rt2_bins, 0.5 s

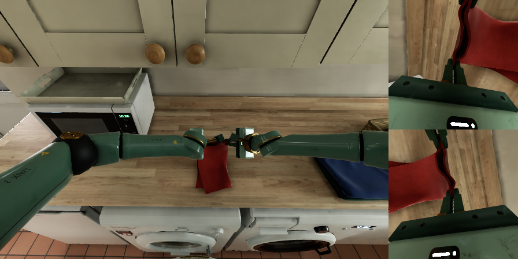R 541 -144 1053, 60 45 -67, 75 0 67, 5. L 541 -25 1048, 66 -15 -74, -75 0 -66, 5. Base. Head 0 46. Camera 99 0 1583, 70 0 -72, 0 -100 0

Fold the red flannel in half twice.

0 131 131 174 127 148 129 255 130 131 174 127 149 128 255 128 128 128 128 128
